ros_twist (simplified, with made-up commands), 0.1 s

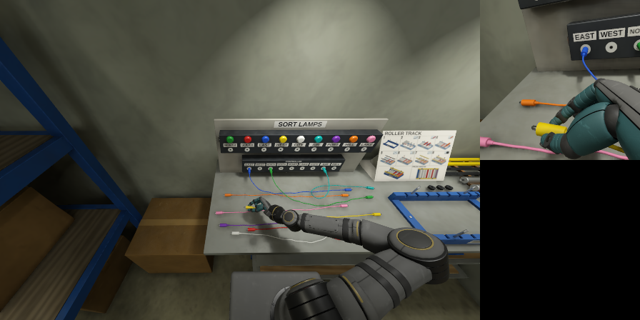R 441 111 73, 6 81 -59, 100 -8 0, 4, tips 13 28 105, 14 50 106, 6 38 53. Base. Head 0 42. Camera 23 158 742, 75 0 -66, 0 -100 0

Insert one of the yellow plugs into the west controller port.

twist: {linear: {x: 0.119, y: -0.015, z: 0.125}, angular: {x: 0.00, y: 0.01, z: -0.74}}
gripper: {position: 0.000}
thumb: {thumb_x: 0.000, thumb_y: 0.000, thumb_z: 0.000}
index: {index_x: 0.000, index_y: 0.000, index_z: 0.000}
middle: {middle_x: 0.000, middle_y: 0.000, middle_z: 0.000}
cmd_vel: {linear: {x: 0.000, y: 0.000}, angular: {z: 0.00}}
head: {pan: 0.00, tilt: 0.00}
